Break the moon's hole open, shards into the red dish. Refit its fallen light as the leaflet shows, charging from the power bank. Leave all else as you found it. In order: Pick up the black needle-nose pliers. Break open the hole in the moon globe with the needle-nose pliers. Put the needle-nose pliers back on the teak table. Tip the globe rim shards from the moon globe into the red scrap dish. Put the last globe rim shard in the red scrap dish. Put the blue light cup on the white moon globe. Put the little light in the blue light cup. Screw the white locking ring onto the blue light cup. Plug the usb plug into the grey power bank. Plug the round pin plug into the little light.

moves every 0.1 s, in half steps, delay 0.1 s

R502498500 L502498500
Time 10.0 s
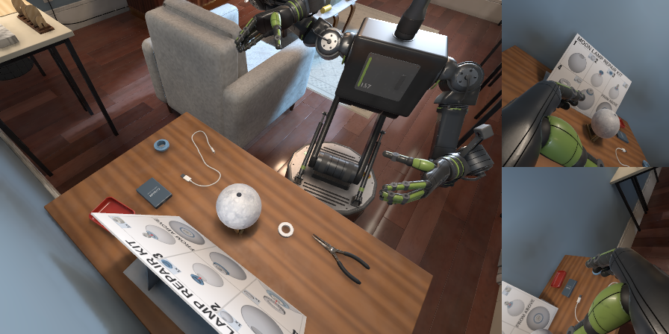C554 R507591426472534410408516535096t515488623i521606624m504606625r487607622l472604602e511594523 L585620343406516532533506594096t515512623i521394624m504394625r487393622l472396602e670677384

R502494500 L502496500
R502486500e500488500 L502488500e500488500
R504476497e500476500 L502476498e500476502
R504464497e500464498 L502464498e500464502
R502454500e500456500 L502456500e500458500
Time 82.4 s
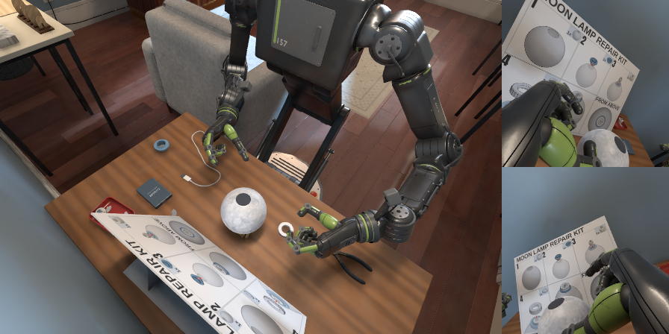C554 R489630354540530414421463450050t515499624i515586620m506543574r490540567l479539560e487649480 L526630313416521550551500586025t516481606i516426608m506456574r490460566l478461560e630626365

R441510500531514503500t500511488i501490489
R439510500533514502500t501512484i502490496
R441512498533514502500t501511487i501494499
R442514496533514502500t501511493i501495500
R446518493533514502500t501510498i500496500e463492451
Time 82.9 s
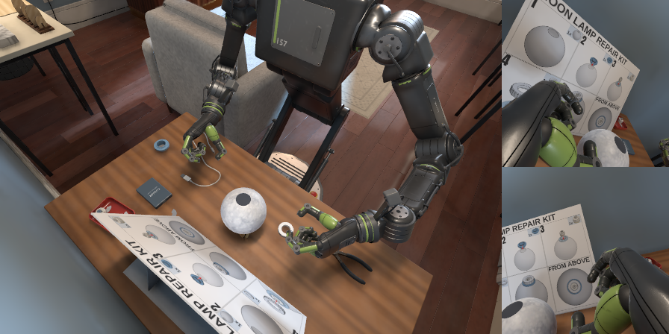C554 R473634353529555421416475452024t516517608i517570608m506543574r490540567l479539560e476648471 L526630313416521550551500586025t516481606i516426608m506456574r490460566l478461560e630626365

R451522488533514504500t500504499e469490447
R457528483533514504500i500498500
R462530480533514502500t500501500
R468536477533514502500t501503500
R473540474533514504500t501500500i500499500e481482434
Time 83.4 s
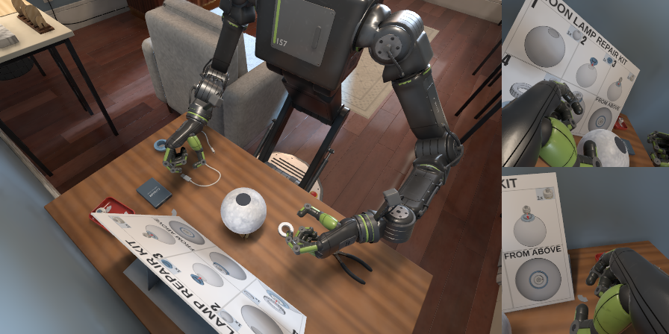C554 R461642349518577439410487457016t517524606i517567608m506543574r490540567l479539560e471645456 L526630313416521550551500586025t516481606i516426608m506456574r490460566l478461560e630626365

R477542471533516504500t500502499i501496499m500500499r500500499l500500499e464472433
R477544470533516502500t500502500i500499500m500500501l501500500e458464432
R478546467533514502500t500503499i500497499m500500499l500500499e462458429
R478548465533514502500t500501500i499502500m500500501l500500501e480460428
R480544467531514503500e502466429
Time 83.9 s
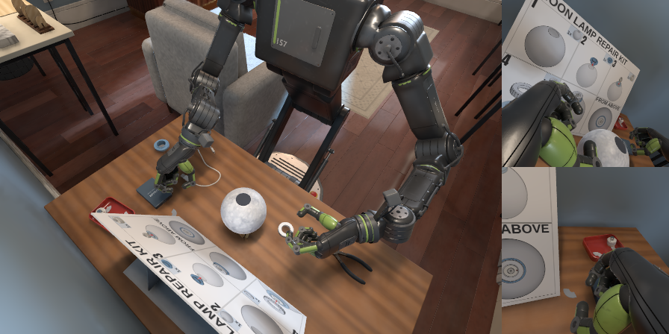C554 R454656341508593464406496468011t517528606i518565607m506543574r490540566l479539559e462636437 L526630313416521550551500586025t516481606i516426608m506456574r490460566l478461560e630626365

R485540472529512503500
R488530480521508503500
R492518487513506502500
hold
R498500502
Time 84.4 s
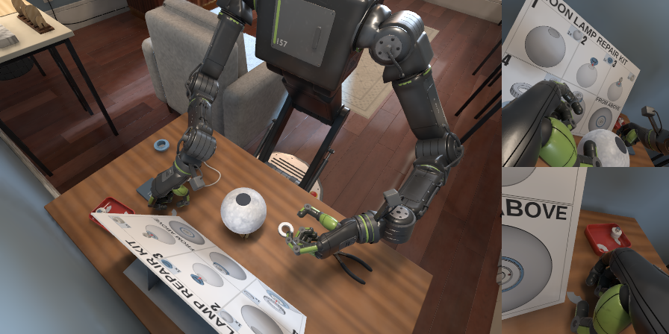C554 R451665335504598483403500476012t517528606i517567607m506543574r490540566l479539560e465631426 L526630313416521550551500586025t516481606i516426608m506456574r490460566l478461560e630626365

R498498502500500500500
hold
hold
hold
hold
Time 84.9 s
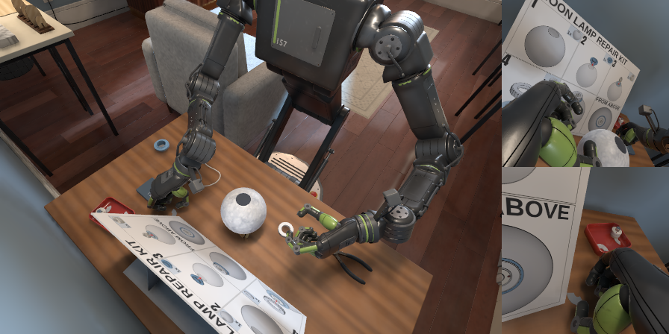C554 R450665335504598483403500476012t517528606i517567607m506543574r490540566l479539560e465631426 L526630313416521550551500586025t516481606i516426608m506456574r490460566l478461560e630626365

R500506502500502500500
R500516500500506500500
R500524498500508500500
R500526498500506500500
R500522500
R500516502498502500500
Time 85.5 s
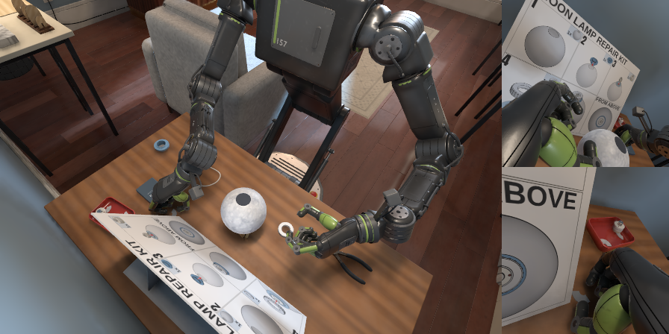C554 R450671334504599483402500480012t517528606i517567607m506543574r490540566l479539560e468631425 L526630313416521550551500586025t516481606i516426608m506456574r490460566l478461560e630626365

R501512504
R501510504
hold
R498506502
Rt500499501
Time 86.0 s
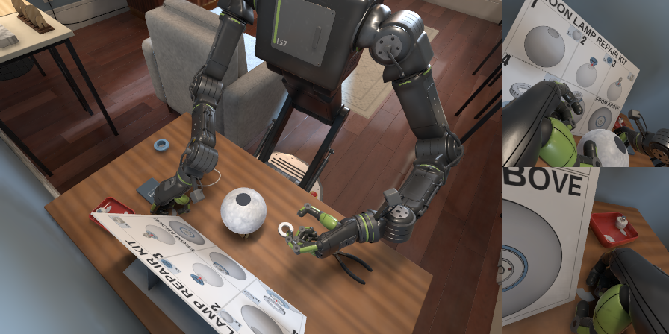C554 R450673334503598482402500481012t517528605i517567607m506543574r490540566l479539560e468632425 L526630313416521550551500586025t516481606i516426608m506456574r490460566l478461560e630626365

Ri500500501
R499504504t500504501i500496501
R499502504
R501502504i500495500
R501502504t500503500i500495500
Ri500495500
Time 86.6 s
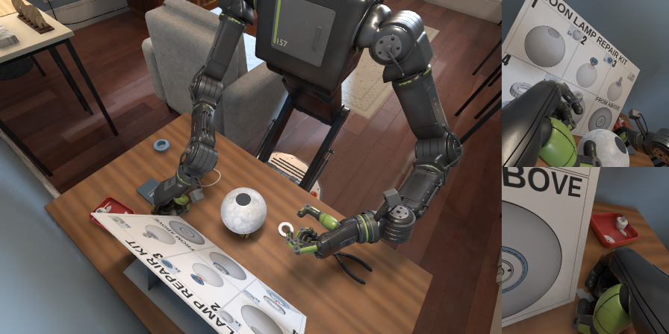C554 R450673334503598482402500481006t517531606i518562608m506543574r490540566l479539560e468632425 L526630313416521550551500586025t516481606i516426608m506456574r490460566l478461560e630626365

Rt500502500i500495500
Rt500502500i500495500
Rt500503500i500495500
Rt500503500i500495500
Rt500500499i500499499m500500499l500500499
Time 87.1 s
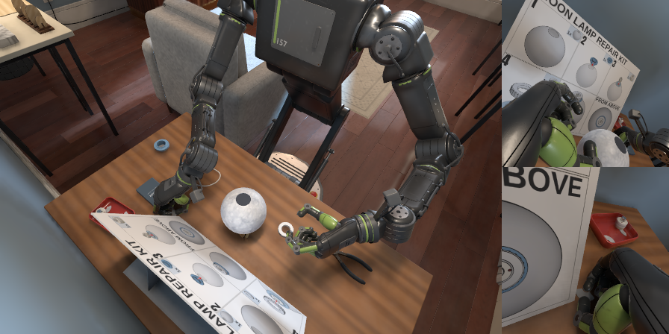C554 R450672334503598482402500481001t517534607i518557609m506543574r490540566l479539560e468632425 L526630313416521550551500586025t516481606i516426608m506456574r490460566l478461560e630626365

Rt501503498i501496497m500500497r500500498l500500497
Rr500500497l501500497
Rt501505498i501495498m500500497r500500497
Rm500500497r500500497l501501497
Rm500500497r500500497
Rm500500497r500500497l500500498
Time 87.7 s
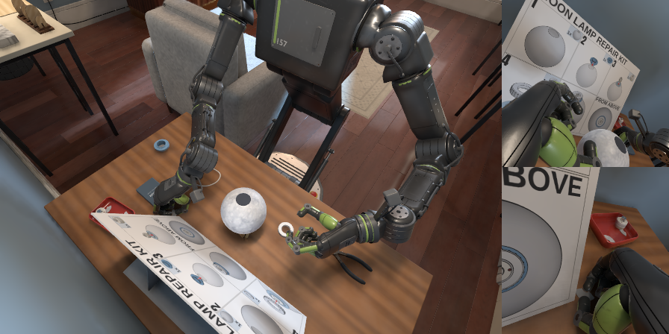C554 R450673334503598482402500481001t517534606i519557608m506543570r490540562l479540556e468632425 L526630313416521550551500586025t516481606i516426608m506456574r490460566l478461560e630626365

Rm500500497r500500497l500500498
hold
R501496504m500500497r500501498l500501498
R501490504
R498482502
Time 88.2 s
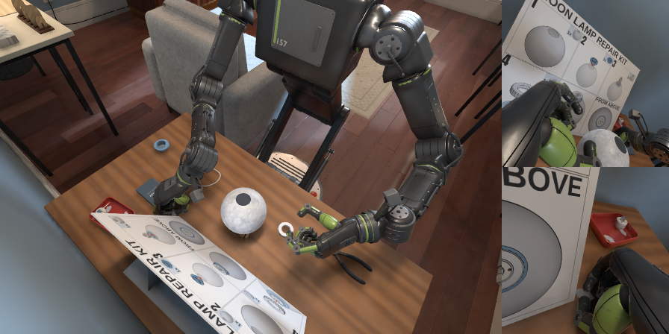C554 R451672334503598483402500481001t517534606i519557608m506543565r490541558l479540553e468632425 L526630313416521550551500586025t516481606i516426608m506456574r490460566l478461560e630626365

R498478502m500501498r499501499l500501499
R498478502
R497480505
R493480505m500501499r500501499
R491480508
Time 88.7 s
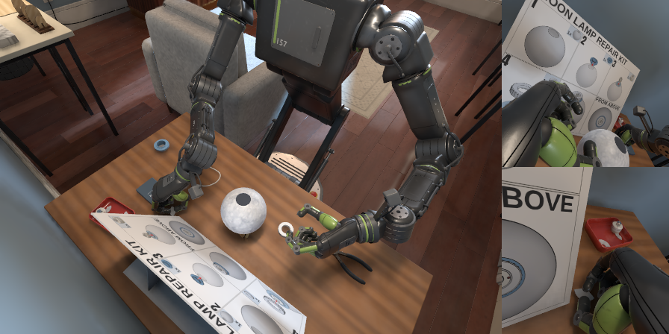C554 R450668335503598483402500481002t517534606i519557608m506544563r490542557l478542552e467631425 L526630313416521550551500586025t516481606i516426608m506456574r490460566l478461560e630626365

R493482507
R495486505
R497492505
hold
hold
